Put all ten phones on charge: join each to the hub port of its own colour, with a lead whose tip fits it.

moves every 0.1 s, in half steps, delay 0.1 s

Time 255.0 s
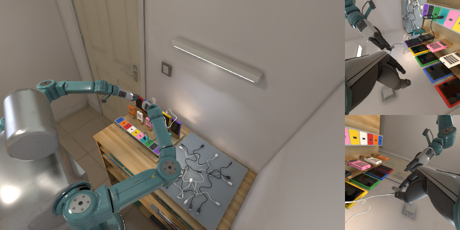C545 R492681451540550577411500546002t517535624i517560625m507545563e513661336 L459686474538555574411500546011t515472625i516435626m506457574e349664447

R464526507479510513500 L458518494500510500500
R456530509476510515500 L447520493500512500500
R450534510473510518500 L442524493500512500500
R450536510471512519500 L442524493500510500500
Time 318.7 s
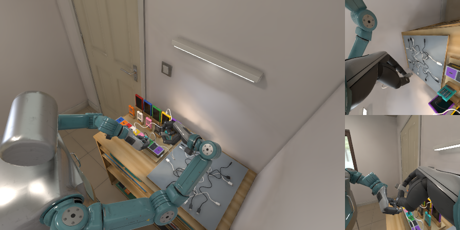C545 R505651371421561508481463591002t518534606i518558608m507544562e511677308 L488688391559555559439481577000t515465624i516444625m507455563e409694426

R529540488494496463500e517466470 L497464497518506508500e528432522
R529538488494496463500e514470471 L497464497517506507500e524430521
R527538487494494463500e512474477 L497464497517506507500t504475489e521428517
R525538487494494463500e508478480 L498464495518506508500e519426512
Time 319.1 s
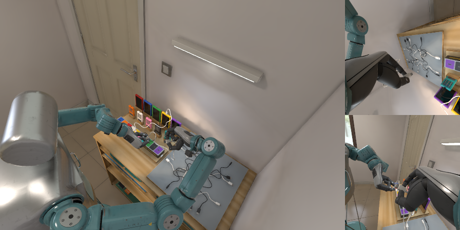C545 R512660368440580502469474592002t518534606i518558608m507544562e515670301 L487680390559550564444468577000t515465624i516444625m507455563e415680430

R525540487494494463500e508480475 L496464494518508508500e516426509
R524540488496494464500e506486474 L496464494518508508500e512426507
R522542489496494462500 L497466497518506508500e513426501
R516544494500496463500 L502464496518506508500e510424498
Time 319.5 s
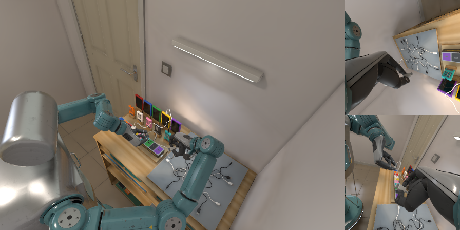C545 R518669365464593496460488591002t518534606i518558608m507544562e516666296 L487672389560544567450454574000t515464624i516444625m507455563e418664432

R508546497504496465500 L502464494520508508500e506424496
R500548500507494466500 L505464493524510510500e510426487
R492552503511494468500 L509466493526510511500e512438481
R486556507515494469500 L513468495528510511500e515448474
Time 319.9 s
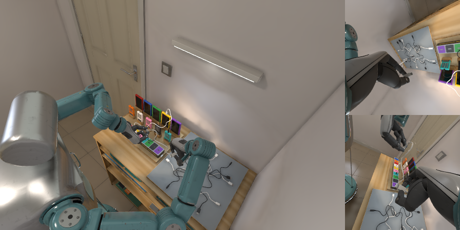C545 R521679365490599498454497589002t518534606i518558608m507544562e516669291 L487664388561537570458440568000t515464624i516444625m507455563e420648431

R481556509517492468500e486548466 L513466495530510512500e513452473
R478558511519492469500 L514468493530510512500e510444472
R478558512521492470500 L516466494530510510500e504434469
R478558512521492470500 L516466494532510511500
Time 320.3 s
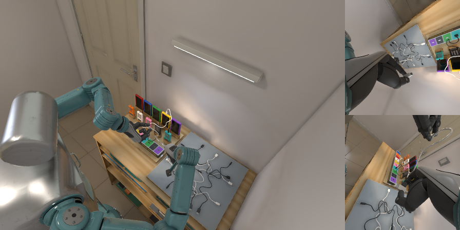C545 R518693367516598512449498586002t518534606i518558608m507544562e513681281 L491656387564525573470421554000t515464624i516444625m507455563e423633424

R478560511519492469500 L516468494532512511500
R478558511519492469500 L515468495530512512500
R478560512521492470500 L515466495530510512500
R478560512521492470500 L514466493532510511500e501458466
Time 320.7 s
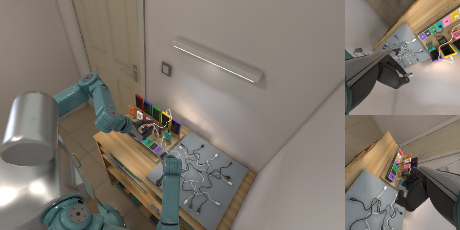C545 R515704370534591525444498583002t518534606i518558608m507544562e509687275 L494649386567516572479410539000t515464624i516444625m507455563e424627419

R478560511519492469500 L515468495532512511500e493446465
R481558509519494469500 L513470495528510511500e488446467
R481560509519496469500 L512474496524508510500e490456468
R484556508520498467500 L510478498521508507500e493470475
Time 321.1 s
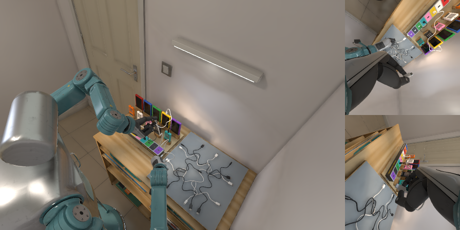C545 R511716373552576540439499580002t518534606i518558608m507544562e503695267 L497642384572506569490402518000t515464624i516444625m507455563e424617411

R485554509520500467500 L507482499516506504500e496482483
R486552507522502468500 L505488498511504505500
R489552506521504470500 L503494499507502503500
R492548503519506471500 L503496499
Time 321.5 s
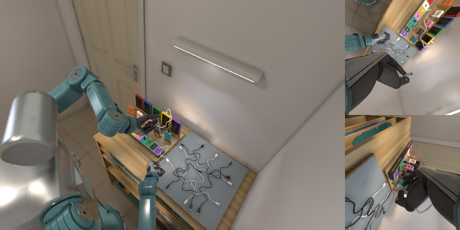C545 R508728376569552551440502580002t518534606i518558608m507544562e489708261 L499638384575500566495400506000t515464624i516444625m507455563e423612407

R494542504515506474500 L500498500
R494534504514504478500
R495528502511504483500
R497520501507504488500
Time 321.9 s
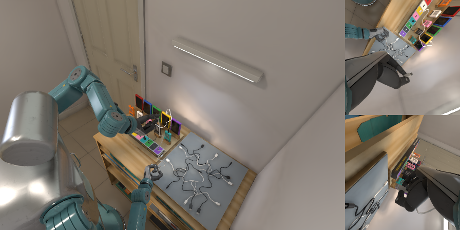C545 R507735377577535553442503582002t518534606i518558608m507544562e478715261 L499637383575500566495400505000t515464624i516444625m507455563e423612406

R497512501503502493500
R500504500502500496500
R500502500
hold
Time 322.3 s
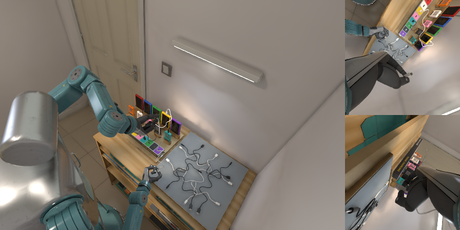C545 R507738377580528553444503583002t518534606i518558608m507544562e472719261 L499637384575500566495400505000t515464624i516444625m507455563e423612407

hold
Rt501515492i503484490
Rt500505498i501494497
Rt500499500i499500500
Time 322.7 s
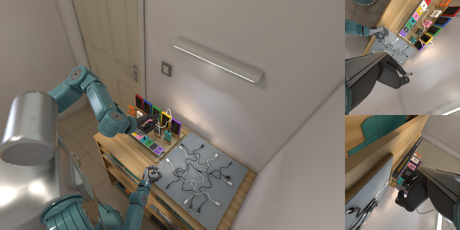C545 R507738377580528553444503583002t517534606i519558608m507544562e472719261 L499637384575500566495400505000t515464624i516444625m507455563e423612407

Ri499501500
Rt501498500i500501499
Rt500497501i500501499
Rt500494501i500506499m500500502
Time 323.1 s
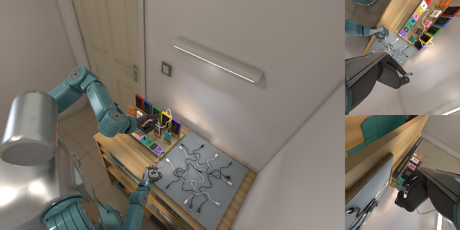C545 R507738377580528553444503583006t518532606i518561608m507544562e472719261 L499637384575500566495400505000t515464624i516444625m507455563e423612407

Rt499490501i499510499m500499506
Rt499494501i499507500m500500507
Rt499498499m500500506
Rm500500506
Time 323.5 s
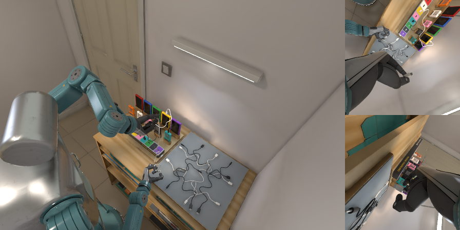C545 R507738377580528553444503583018t517524607i517570608m507544569e472719261 L499637384575500566495400505000t515464624i516444625m507455563e423612407

Rt500501499
hold
R495500496
R490498492
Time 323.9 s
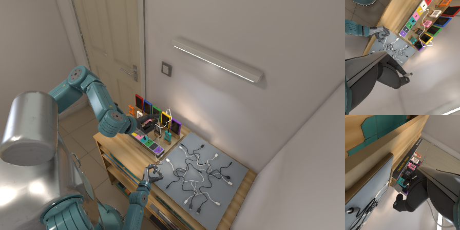C545 R507738377580528553444503583017t517524606i517570608m507544574e472719261 L499637384575500566495400505000t515464624i516444625m507455563e423612407

R484492482503500497500
R477486473505500493500
R470478462508498490500 L500500500
R466468456515496485500
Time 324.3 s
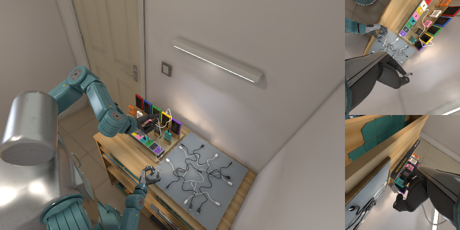C545 R503736372580524554444503583017t517524606i517570608m507544574e468719257 L499637384575500566495400505000t515464624i516444625m507455563e423612407

R466462451517496481500
R470462453517498481500
R478470465515498485500
R488482478508498490500
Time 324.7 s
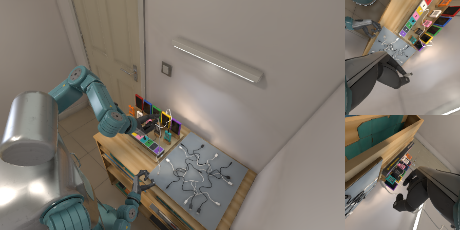C545 R495727362581506558441500581017t517524606i517570608m507544574e453716245 L499637383575500566495400505000t515464624i516444625m507455563e423612407

R496492490504500495500
R499498497
Rm500500501
hold
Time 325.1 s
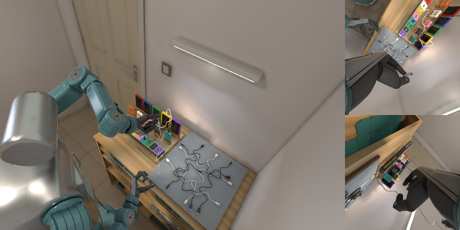C545 R495725360581503559441500581017t517524606i517570608m507544574e451715244 L499637384575500566495400505000t515464624i516444625m507455563e423612407

R500500500
Ri500500501
Rt501496507i499506509
Rt502484516i498519516
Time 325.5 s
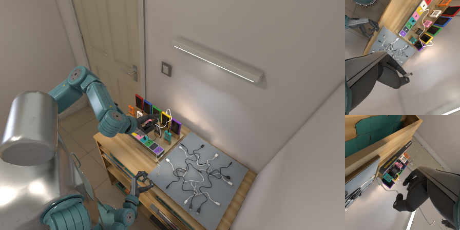C545 R495725360581504559441500581017t517525607i517570609m507544574e451716244 L499637384575500566495400505000t515464624i516444625m507455563e423612407

Rt500472517i498530514
Rt500469509i500524507
Rt498480501i501512500
Rt498490498i501506498
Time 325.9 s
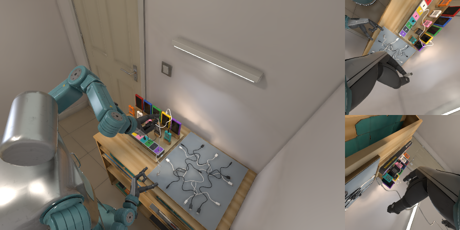C545 R495725360581504559441500581064t518494625i515602625m507544574e451716244 L499637384575500566495400505000t515464624i516444625m507455563e423612407

Ri500504499
hold
Rt499499500
hold
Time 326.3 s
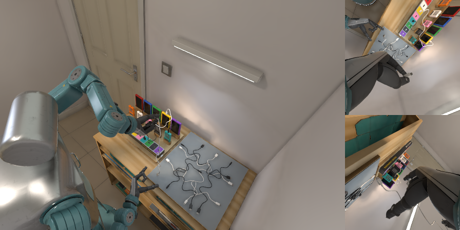C545 R495725360581504559441500581072t516488623i515605624m507544574e451716244 L499637384575500566495400505000t515464624i516444625m507455563e423612407

hold
hold
R500502500497498503500t500506502i500490502 L500504500
R502502501495498507500t500511502i500484502 L502510501
R505504504490498513500t500513501i500485501 L503518503
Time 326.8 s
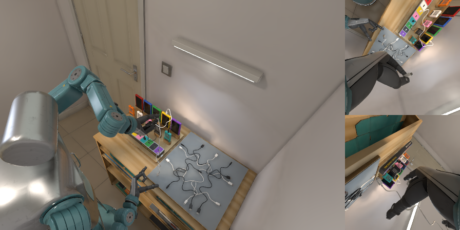C545 R495726360581505559441500581070t515489623i515603624m507544574e452715243 L499638384575500566495400505000t515464624i516444625m507455563e423612407

R507506505485498520500t500511500i500489500 L503522503
R507508505480496527500i500489500 L503522503
R508510506477496529500t500505499i500496500 L503520503
R510510506475496529500t500509500i500496500 L501516503
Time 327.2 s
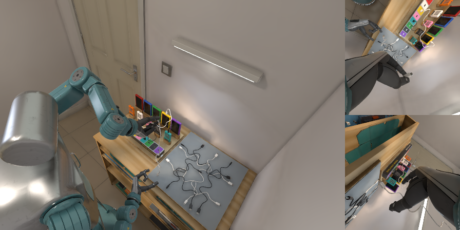C545 R496728361577525559439500579045t515504625i515583626m507544574e470710243 L499642384575500566495400505000t515464624i516444625m507455563e424615408

R510512506474496531500t500502500i500497500 L500510500
R508512506474496531500t501513499i501484498m500500498e573468524 L500508500
R508510506476496531500t500501500i500498500m499500500 L500508500
R510510508476496531500t500503500 L500506500
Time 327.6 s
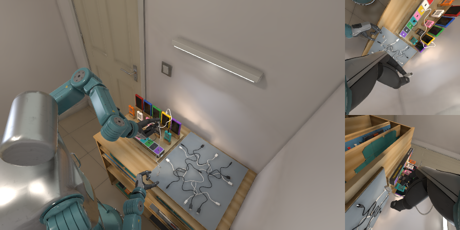C545 R497731362569548554437501578035t515510625i516577625m507544574e482704247 L500644384575500566495400505000t515464624i516444625m507455563e424615408

R511512509477496529500t499500500m500500501 L500506500
R510512506479496526500 L500506500
R508508506482496523500t500501500 L500504500
R505506504486498518500 L500504500
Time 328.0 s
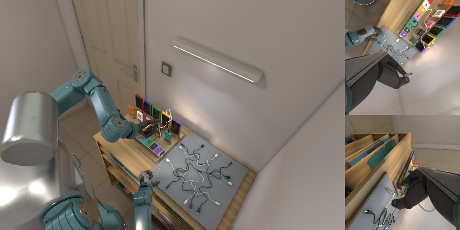C545 R499734364555570546435501576033t515514625i515579626m506544574e493699253 L500646384575500566495400505000t515464624i516444625m507455563e424616408

R503504503491498511500
hold
R499500502499500502500
hold
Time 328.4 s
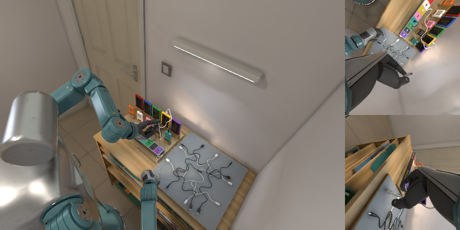C545 R500735364548577542434500575032t515514625i515579626m506544574e497697256 L500646384575500566495400505000t515464624i516444625m507455563e425616408

hold
hold
R499504502504504502500t500505500i500495500
R500508504506510500500
R500516511511518500500t500505500i500495500
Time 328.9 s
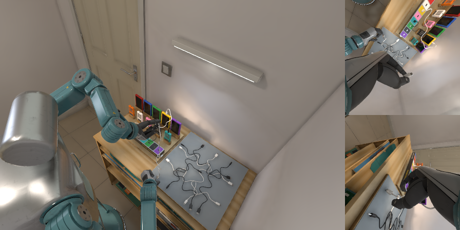C545 R499736365548577542436499577029t515516625i515577626m506544574e495698256 L500646384575500566495400505000t515464624i516444625m507455563e425616408

R498522514514526502500t500505500i500494500
R498526516516530502500t500505500
R499526517519532501500t500501500i500499500
R501528518517530501500t501508498i501491498m500500499
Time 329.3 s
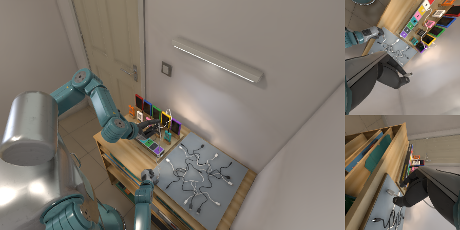C545 R500740367554574540449491585021t515521625i515571626m506544574e488706257 L500646384575500566495400505000t515464624i516444625m507455563e425616408

R504526517514528502500t500502500i500499500m499500500
R511522515511520500500m499500500
R514520512507512499500m500500501
R516514509504506500500
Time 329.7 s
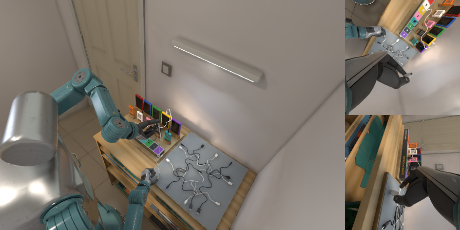C545 R501745371560571537466481592016t516525624i516568625m506544574e474717260 L500646384575500566495400505000t515464624i516444625m507455563e425616408

R511508505
R506502502
hold
hold
